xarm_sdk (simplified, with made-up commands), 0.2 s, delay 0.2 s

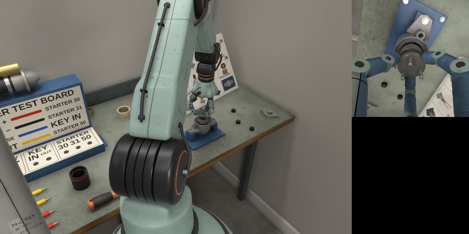R 340 -422 122, 0 0 -100, 99 -12 0, 35, tips 0 -24 146, 23 14 146, -23 13 146. Base. Camera -333 156 744, 67 -45 -59, -56 -83 -1
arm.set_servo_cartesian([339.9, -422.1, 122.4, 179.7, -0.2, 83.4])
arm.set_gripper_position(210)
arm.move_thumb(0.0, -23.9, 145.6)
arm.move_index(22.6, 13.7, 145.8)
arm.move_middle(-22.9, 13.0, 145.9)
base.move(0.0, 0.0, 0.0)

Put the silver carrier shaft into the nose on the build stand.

arm.set_servo_cartesian([340.4, -421.4, 116.3, 179.7, -0.2, 83.4])
arm.set_gripper_position(122)
arm.move_thumb(0.0, -3.8, 135.9)
arm.move_index(-5.1, 0.2, 129.8)
arm.move_middle(5.1, -1.0, 129.9)
base.move(0.1, 0.1, 0.0)
